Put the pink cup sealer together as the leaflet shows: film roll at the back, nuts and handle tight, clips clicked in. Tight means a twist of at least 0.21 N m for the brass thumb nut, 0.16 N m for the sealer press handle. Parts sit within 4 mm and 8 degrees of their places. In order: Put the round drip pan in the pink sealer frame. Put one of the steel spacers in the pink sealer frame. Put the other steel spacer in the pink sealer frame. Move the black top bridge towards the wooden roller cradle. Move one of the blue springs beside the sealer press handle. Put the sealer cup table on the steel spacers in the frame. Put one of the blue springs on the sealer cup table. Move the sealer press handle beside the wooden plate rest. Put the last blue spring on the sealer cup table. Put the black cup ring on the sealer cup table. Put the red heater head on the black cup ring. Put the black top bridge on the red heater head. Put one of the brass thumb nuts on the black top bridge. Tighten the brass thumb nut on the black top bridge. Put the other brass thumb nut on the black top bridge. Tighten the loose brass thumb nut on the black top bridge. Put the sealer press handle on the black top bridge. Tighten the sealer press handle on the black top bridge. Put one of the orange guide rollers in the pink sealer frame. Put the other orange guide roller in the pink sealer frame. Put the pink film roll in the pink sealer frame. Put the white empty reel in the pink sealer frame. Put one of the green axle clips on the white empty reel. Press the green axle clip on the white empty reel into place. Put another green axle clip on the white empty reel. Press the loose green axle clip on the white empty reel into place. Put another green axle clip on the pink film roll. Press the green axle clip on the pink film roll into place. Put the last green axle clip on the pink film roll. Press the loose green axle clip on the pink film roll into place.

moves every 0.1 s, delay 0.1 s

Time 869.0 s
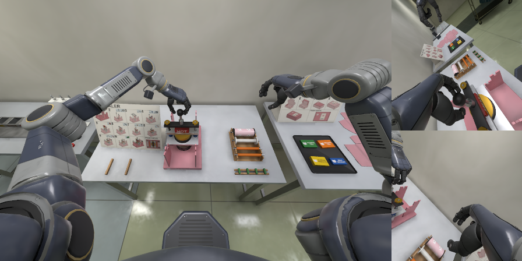C552 R568580348493597525475474593043t514518625i524575625m506576625r490540566l479539560e623579262 L480612365499600502402499478035t515479624i524428625m506428626r490460563l479461557e404565303 E500552

L500499498501459500500r500500502l500500502
L500500498500461500500r500500502e494466494
L501499499500463499500l500500502
L500499499500464499500e511461502
L500499498500464500500
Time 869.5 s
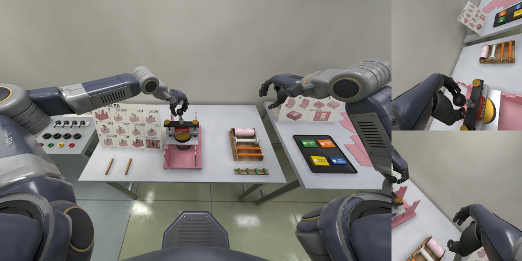C552 R568580349493597525475474593043t514518625i524575625m506576625r490540566l479539560e623579262 L480611365497600501442499419035t515478624i524428625m506428626r490460566l478461560e402545300 E500552

L500499499500462500500
L501500499500460499500e527484513
L501500499500456500500
L500499500500451500500e541494520
L500499500500448500500
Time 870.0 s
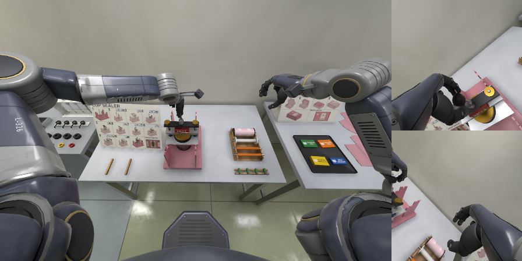C552 R568580349493597525475474593043t514518625i524575625m506576625r490540566l479539560e623579262 L480611365497600499517500401035t515478624i524428625m506428626r490460566l478461560e417537307 E500552

L500499499500447500500e548506519
L500500498500454501500
L499500498499464501500
L499501498499478500500
L499500498
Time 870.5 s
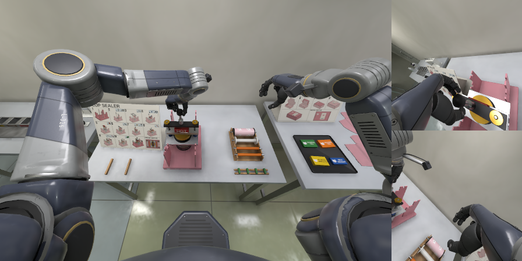C552 R567580348493597525475474593043t514518625i524575625m506576625r490540566l479539560e622579262 L480611365498600498579500439035t515478624i524428625m506428626r490460566l478461560e435540314 E500552

L498500498500498500500e504498500
hold
hold
L500499499
Le498508502
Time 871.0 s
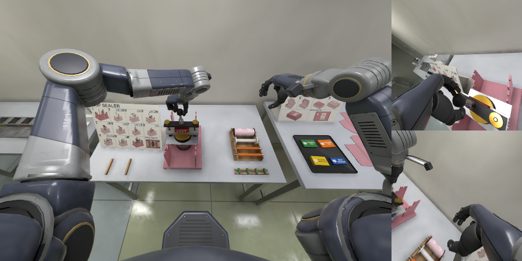C552 R567579348493597525475474593043t514518625i524575625m506576625r490540566l479539560e622579262 L481611365498600498580500440035t515478624i524428625m506428626r490460566l478461560e436540314 E500552

Le494517503
Le493526504
Le495529504
Le497527503
Le497518501
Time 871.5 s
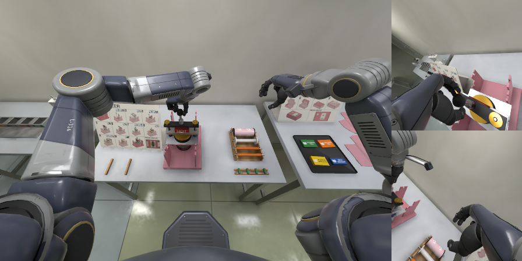C552 R567580348493597525475474593043t514518625i524575625m506576625r490540566l479539560e622579262 L481611365498600498580500440035t515478624i524428625m506428626r490460566l478461560e433552316 E500552

hold
hold
Li500501500m500501500
L499499499500501500500t500491500i500509500m500510500
L499499499500502500500t500497500i500501500m500502499
L499499499500503500500t501487498i499506499m500506498r500499498l501500498
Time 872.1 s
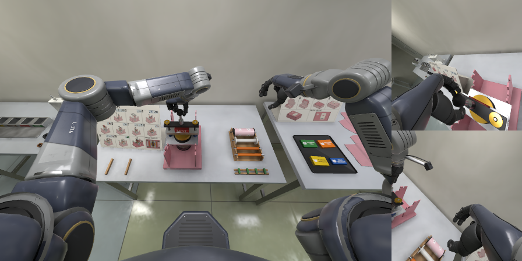C552 R567580348493597525475474593043t514518625i524575625m506576625r490540566l479539560e622579262 L481611365498600498580500439027t515475624i524432625m506433626r490460566l478461560e432554316 E500552

L499499498500506500500t502477493i498510497m499510495r500500497
L499499499500514500500t503471489i498515495m499515494r500500497l501500497
L499499499500522500500i498514496r500500497l501500497
L498499499500531499500t502472489i498515495m500515494r500500497
L498499499500538499500i498514496r500500497l500500498e463497487
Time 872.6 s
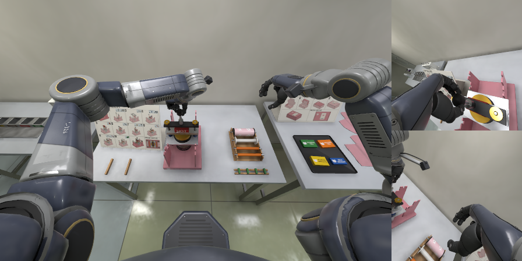C552 R567580348493597525475474593043t514518625i524575625m506576625r490540566l479539560e622579262 L481611365497600498561500420023t516471624i523434625m505434625r490460562l479461556e424553314 E500552

L498499499500541500500r500500497l500500498
L498499499500542500500m500514495l500500498e464502483
L499499499500542499500r500499497l500499498
L499499499500540499500e470505482
L499499499501533499500
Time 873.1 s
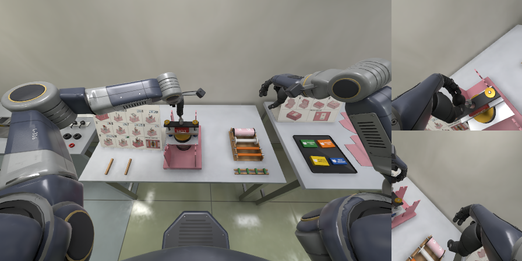C552 R568580349493597525475474593043t514518625i524575625m506576625r490540566l479539560e623579262 L481611365496600500488499401023t516472624i523434625m506434625r490460558l479460553e405554305 E500552

L499499500501524499500t501472489r500499499l500499499
L499499500500513499500
hold
Lt500472489r499499499l500499499
hold
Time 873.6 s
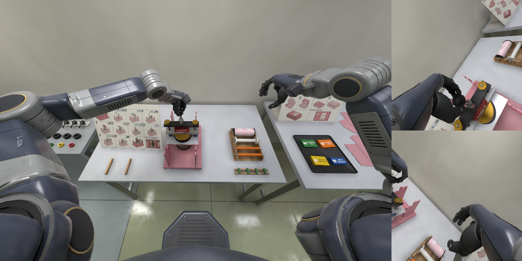C552 R568579349493597525475474593043t514518625i524575625m506576625r490540566l479539560e623579263 L481611365497600501459500409023t516472624i523434625m506434625r490459557l478459552e402556302 E500552

L499499500500500500500
L499499500500505500500
L499499500500510500500
L499499500500514500500e496504497
L499499500500518500500
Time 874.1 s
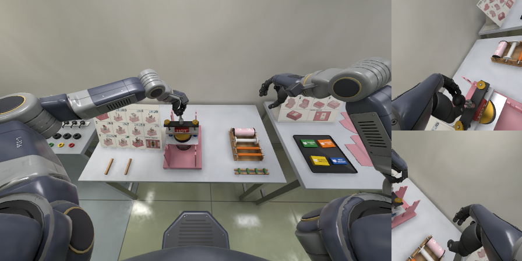C552 R567579349493597525475474593043t514518625i524575625m506576625r490540566l479539560e623579263 L481611365497600502449500414023t516472624i523434625m506434625r490458556l478458551e400557301 E500552

L499499500500520500500
L499499500500520499500
L499499500499520499500
L499499500499520500500t499472489r500499500e503509502
L499499500500520500500
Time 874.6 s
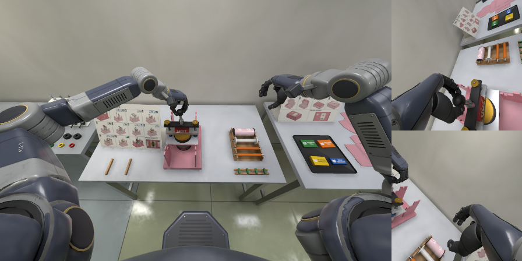C552 R568580349493597525475474593043t514518625i524575625m506576625r490540566l479539560e623579262 L480611365498600502421500438023t516472624i523434625m506434625r490458556l478458551e400563300 E500552

L499499500500520500500
L499499500500519500500
L499499500500520500500
L499499500500520500500
L499499500499520500500e513501509
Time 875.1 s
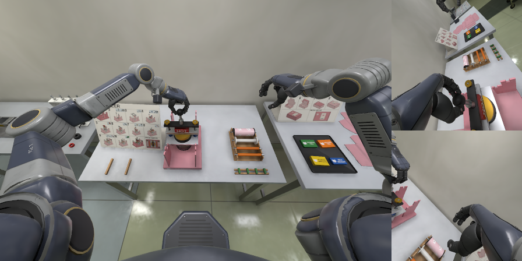C552 R567580349493597525475474593043t514518625i524575625m506576625r490540566l479539560e623579263 L480611365499600503404500472023t516472624i523434625m506434625r490457556l478458551e404569303 E500552

L500499500499520500500
L500499500500520500500
L500499499500520500500t496472489i499515495
L500499499500520500500
L499499499500500500500
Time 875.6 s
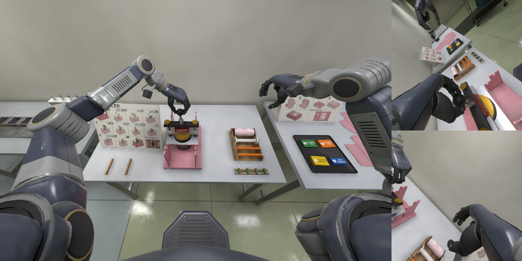C552 R568579349493597525475474593043t514518625i524575625m506576625r490540566l479539560e623579262 L480611365500600504400500508023t518472624i524433625m506435625r490457556l478458551e411569307 E500552

hold
hold
hold
hold
Lt497474490i498513496m500513495
L500499499t497487496i499507498m500506498
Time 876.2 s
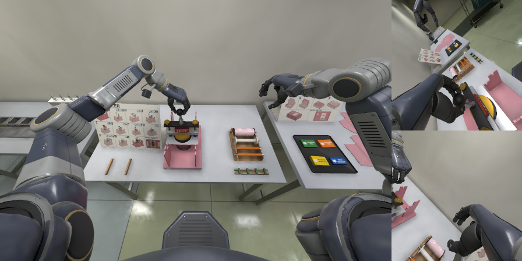C552 R567579349493597525475474593043t514518625i524575625m506576625r490540566l479539560e623579262 L480611365500600504400500504023t517472624i524434625m506434625r490457556l478458551e409569306 E500552

L500499499499499501500t500501500i500499500m499500500
L500499499499497501500t500502500i500498500m500498500
L500500498499495500500t500502500i500497500m500497500
L500500498499491500500t499503500i500497500m500496500
L500499498500488500500t499505500i500496500m500496500r500501502l500501502e492498495
L499499498500487500500t498504500i499498500r500503504l501502503
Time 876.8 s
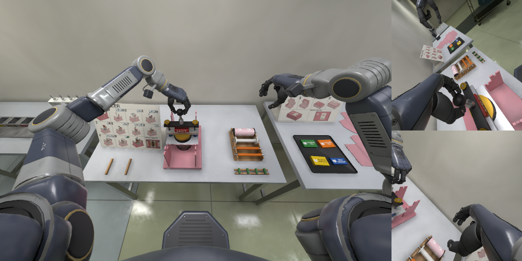C552 R567579348493597525475474593043t514518625i524575625m506576625r490540566l479539560e623579262 L481611365499600502400500493031t517476624i525430625m506430625r490457556l478458551e407569305 E500552

L499499498500489500500r500502506l501502506
L500500499500494499500t499500500r500501503l500501504
Lr500500502l500500502
L499500499500499500500r500500502l500500502
hold
